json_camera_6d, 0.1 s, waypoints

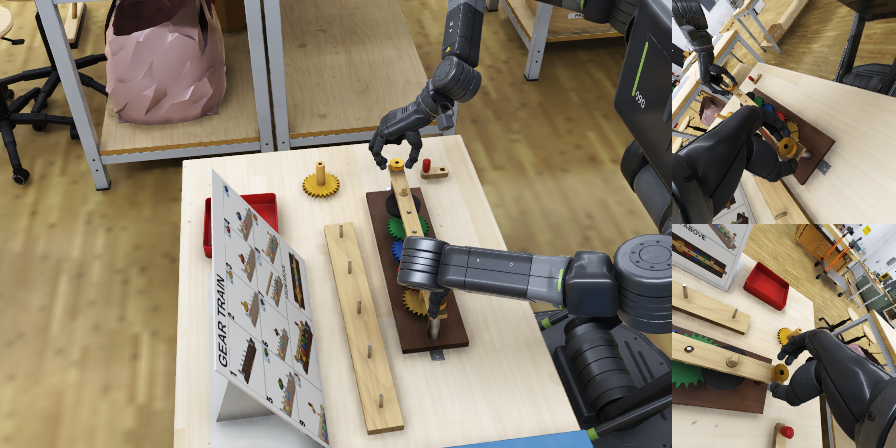R 124 -127 1519, 1 72 70, -99 -7 9, 36, tips 15 21 124, 24 73 125, 6 72 125, -10 40 66, -22 39 60. L 172 129 1255, 1 72 70, -28 67 -69, 36, tips 15 -21 124, 24 -72 125, 6 -72 125, -10 -40 66, -21 -39 59. Base. Camera 1084, -2 -72 -70
{"right": {"position": [0.124, -0.127, 1.519], "rotation": [-0.110, 0.693, -0.713, -0.994, -0.066, 0.089], "gripper": 0.036, "thumb": [0.015, 0.021, 0.124], "index": [0.024, 0.073, 0.125], "middle": [0.006, 0.072, 0.125], "ring": [-0.010, 0.040, 0.066], "little": [-0.022, 0.039, 0.060]}, "left": {"position": [0.172, 0.129, 1.255], "rotation": [0.961, 0.183, -0.208, -0.277, 0.671, -0.688], "gripper": 0.036, "thumb": [0.015, -0.021, 0.124], "index": [0.024, -0.072, 0.125], "middle": [0.006, -0.072, 0.125], "ring": [-0.010, -0.040, 0.066], "little": [-0.021, -0.039, 0.059]}, "base": [0.000, 0.000, 0.000]}

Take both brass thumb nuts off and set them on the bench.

{"right": {"position": [0.124, -0.127, 1.520], "rotation": [-0.888, 0.334, -0.316, -0.460, -0.616, 0.640], "gripper": 0.036, "thumb": [0.016, 0.022, 0.124], "index": [0.024, 0.073, 0.125], "middle": [0.006, 0.072, 0.125], "ring": [-0.010, 0.041, 0.065], "little": [-0.021, 0.039, 0.059]}, "left": {"position": [0.172, 0.129, 1.256], "rotation": [0.302, 0.664, -0.684, -0.953, 0.219, -0.209], "gripper": 0.036, "thumb": [0.015, -0.020, 0.124], "index": [0.024, -0.072, 0.126], "middle": [0.006, -0.072, 0.125], "ring": [-0.010, -0.041, 0.065], "little": [-0.022, -0.039, 0.059]}, "base": [0.000, 0.000, 0.000]}
